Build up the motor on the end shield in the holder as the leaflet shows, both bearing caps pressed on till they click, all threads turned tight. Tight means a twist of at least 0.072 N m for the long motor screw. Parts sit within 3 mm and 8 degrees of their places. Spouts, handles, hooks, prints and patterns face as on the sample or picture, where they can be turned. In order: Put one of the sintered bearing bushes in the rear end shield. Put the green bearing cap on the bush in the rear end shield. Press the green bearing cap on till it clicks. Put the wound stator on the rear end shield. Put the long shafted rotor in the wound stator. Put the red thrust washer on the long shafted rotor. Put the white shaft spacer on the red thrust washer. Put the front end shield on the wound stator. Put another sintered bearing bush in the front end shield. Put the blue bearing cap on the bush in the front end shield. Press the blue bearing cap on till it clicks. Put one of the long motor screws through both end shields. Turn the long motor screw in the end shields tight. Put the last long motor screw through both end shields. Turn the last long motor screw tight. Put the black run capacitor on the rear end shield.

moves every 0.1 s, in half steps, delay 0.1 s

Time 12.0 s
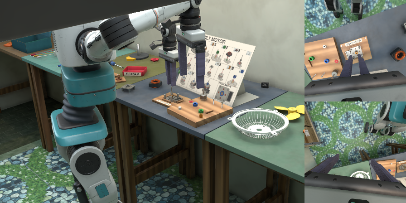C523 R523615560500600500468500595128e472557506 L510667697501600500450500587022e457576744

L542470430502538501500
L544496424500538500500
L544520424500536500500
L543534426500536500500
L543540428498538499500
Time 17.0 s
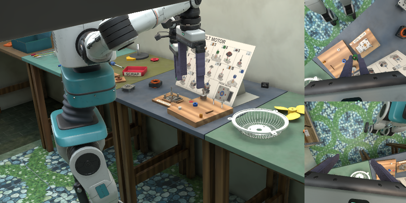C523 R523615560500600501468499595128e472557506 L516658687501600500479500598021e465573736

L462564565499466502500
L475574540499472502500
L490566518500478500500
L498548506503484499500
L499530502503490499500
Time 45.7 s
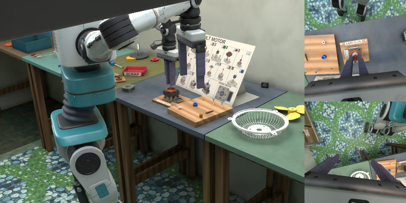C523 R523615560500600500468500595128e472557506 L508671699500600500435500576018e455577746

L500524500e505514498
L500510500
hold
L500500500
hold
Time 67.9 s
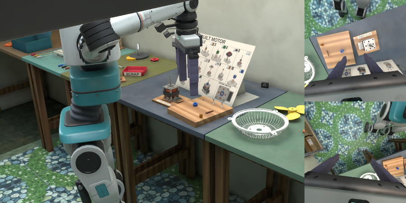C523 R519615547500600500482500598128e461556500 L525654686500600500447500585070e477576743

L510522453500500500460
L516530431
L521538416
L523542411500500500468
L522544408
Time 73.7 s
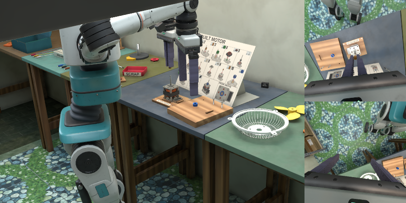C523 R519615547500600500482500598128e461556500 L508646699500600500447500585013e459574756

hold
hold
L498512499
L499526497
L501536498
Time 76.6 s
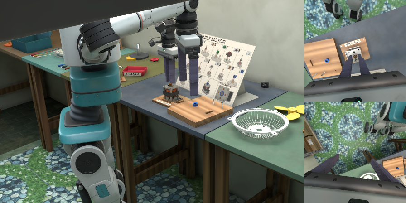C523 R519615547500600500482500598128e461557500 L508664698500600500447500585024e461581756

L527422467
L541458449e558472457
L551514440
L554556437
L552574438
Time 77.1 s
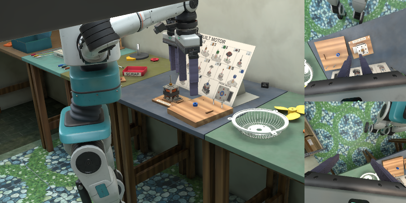C523 R519615547500600500482500598128e461556500 L516651688500600500447500585032e471575748

L549576439
L549576439
L545570446
L537560456
L528546468
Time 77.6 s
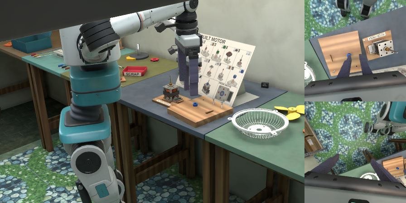C523 R519615547500600500482500598128e461556500 L530671672499600500447499585032e488585731

L518530479
L510514489
L504506495
L501502498500500500500
L500500500
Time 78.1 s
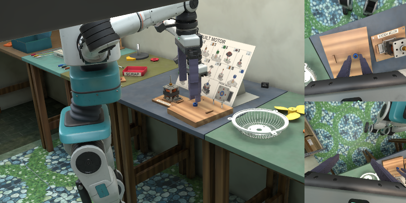C523 R519615547500600500482500598128e461556500 L534678667500600500447500585032e491590724

hold
hold
L501512503
L502524505
L501528503
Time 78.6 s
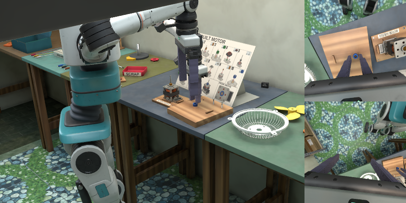C523 R519615547500600500482500598128e461556500 L534680667500600500447500585032e491590724

L500524500
L500514500
hold
hold
L498500499500500500468
hold
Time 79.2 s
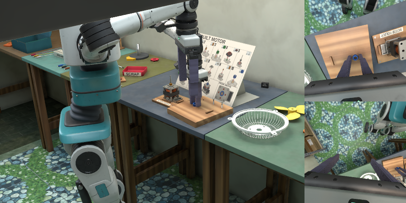C523 R519615547500600500482500598128e461557500 L535684667500600500447500585032e491593724

hold
hold
hold
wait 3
L499486502
L496470505
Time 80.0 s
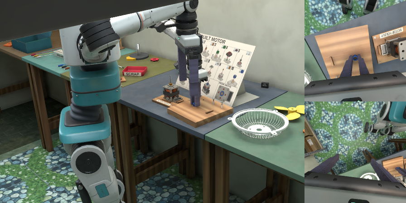C523 R519615547500600500482500598128e461557500 L534684667500600500447500585021e491593724

L488446515e489464524
L480424527e482452538
L473410533e475450542
L468408537e467448546
L459416549
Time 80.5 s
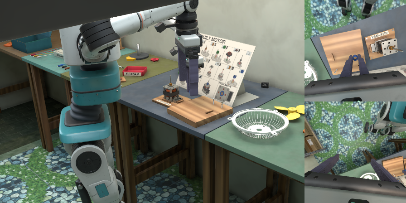C523 R519615547500600500482500598128e461556500 L530667672501600500447500585021e487583732

L450428558
L442450568
L437472575
L442482568
L452488557
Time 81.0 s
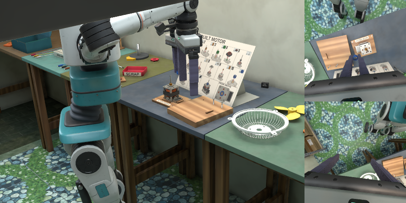C523 R519615547500600501482499598128e461557500 L516650689501600500447501585021e470575749

L470492538
L482496521
L492500510
L499500504
hold
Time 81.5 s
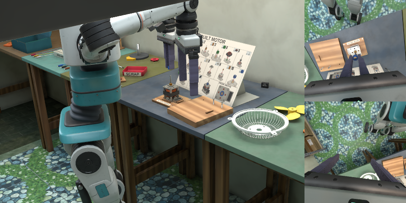C523 R519615547500600500482500598128e461557500 L508648698500600500447500585021e460575756

L500500500
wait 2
L500512500
L500526500
L500544500
L500560500e504518501
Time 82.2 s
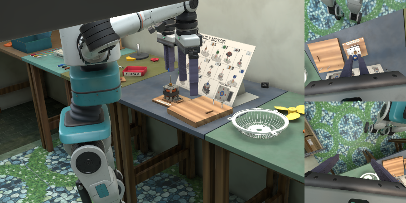C523 R519615547500600500482500598128e461557500 L508652699500600500447500585021e460576756

L500562500e507518498
L500552500e504518499
L500538500e502514501
L500528500
L500518500
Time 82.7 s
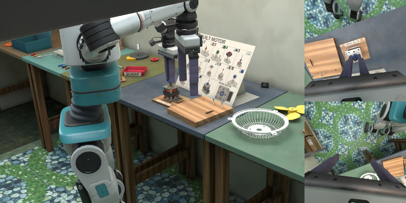C523 R519615547500600500482500598128e461557500 L508666699500600500447500585021e462581756

L498514499
L500508500
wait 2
L500500500500500500510
L500500500500500500506
hold
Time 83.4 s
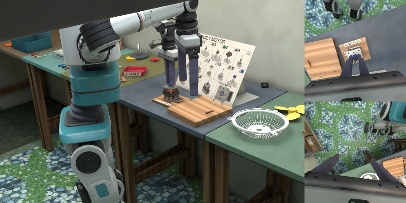C523 R519615547500600500482500598128e461556500 L508669699500600500447500585021e462583755

hold
L500496500
L500488500
L500482500
L502482501
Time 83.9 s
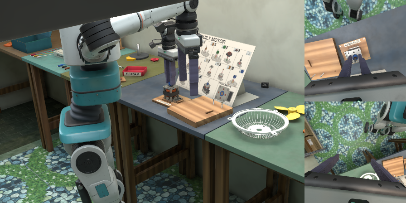C523 R519615547500600500482500598128e461556500 L508668699500600500447500585027e462582755

L502488501
hold
hold
L500500500500500500485
hold
hold
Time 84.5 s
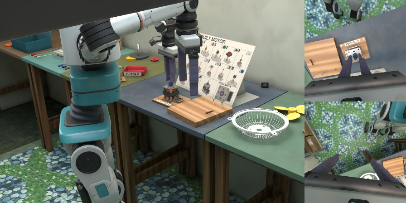C523 R519615547500600500482500598128e461556500 L508665699500600500447500585027e462581756

hold
hold
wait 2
L500504500
L500510500
L500512500
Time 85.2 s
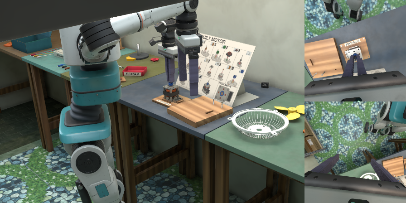C523 R519615547500600500482500598128e461556500 L508666699500600500447500585012e462582756

L500510500
L500506500
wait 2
L500512500
L500518500
L500524500
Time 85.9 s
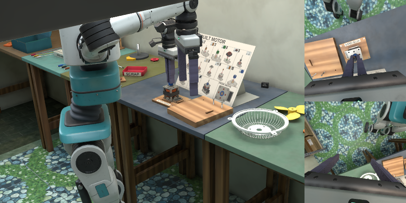C523 R519615547500600500482500598128e461556500 L508667699500600500447500585012e462582755

L500526500
L498528499
hold
hold
L500514500
L500498500
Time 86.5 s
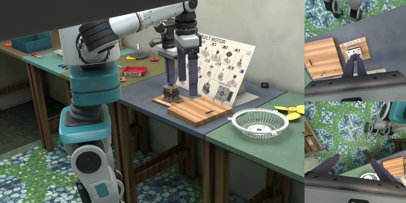C523 R519615546500600501482500598128e461556500 L508667699500600501447500585012e462582755

L500462500500494500500
L501422498500486500509e490462503
L505402493500478500500
L517400487500470500500
L539414474500468500500
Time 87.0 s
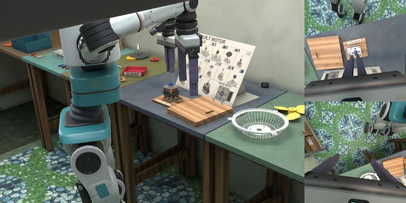C523 R519615547500600500482500598128e461557500 L509650698500600500436500577020e461576755

L558434457500468500500
L573466443500466500500
L579498439500466500500
L578532443500468500500e568502433
L574556446501468498500
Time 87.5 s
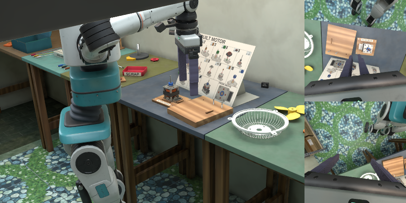C523 R519615547500600500482500598128e461557500 L527639684499600500415499553021e476569743

L570566446499468497500
L569570448499468497500
L571570451501468498500
L569570450501468498500
L569568450499468497500
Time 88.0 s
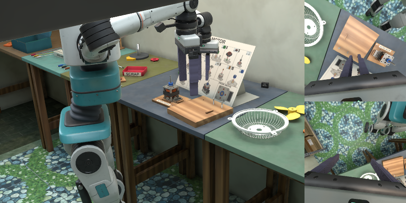C523 R519615547500600500482500598128e461556500 L547657670499600500403499524021e492577723

L566566451499470496500
L557558459501474496500
L547548468501478498500
L535534479499486497500
L521522488501492496500
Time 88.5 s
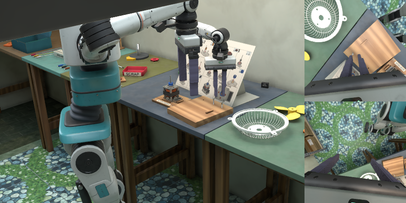C523 R519615547500600500482500598128e461556500 L562672658499600500400499499021e499589699

L510510497
hold
L502502501
L502502501498500499500
L500504500
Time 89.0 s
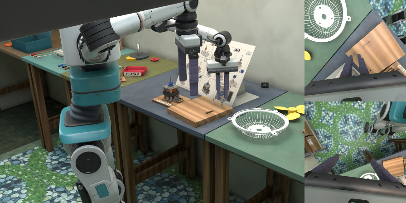C523 R519615547500600500482500598128e461557500 L564674657500600500400500496021e500591694

L499512502
L499520504
L501522503
L501520503
L500512500
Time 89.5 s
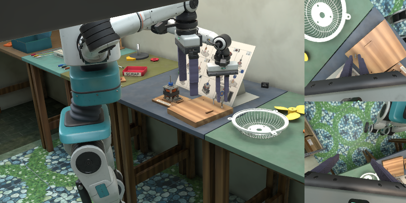C523 R519615547500600500482500598128e461557500 L564678657500600500400500496021e500593694

hold
hold
L500500500500500500479
hold
hold
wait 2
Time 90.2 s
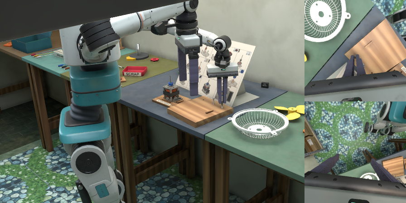C523 R519615547500600500482500598128e461557500 L564679658500600500400500496008e500594693

hold
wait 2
L500486500
L500472500
L500452500500494500500
L497436501500484500500
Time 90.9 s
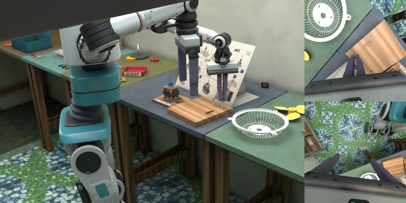C523 R519615547500600500482500598128e461557500 L564675658500600500400500496008e500592694

L491428507500474500500
L482432515499468502500
L470442523499464502500
L461452533499464502500
L454466541499464502500
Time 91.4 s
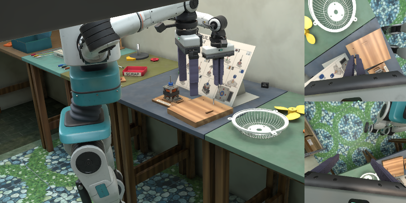C523 R519615547500600500482499598128e461557500 L559657662501600500405501468008e499581704

L448478545499462502500e475470570
L445488546501462503500
L445492546501464503500
L445494548499464502500
L445496548499464502500
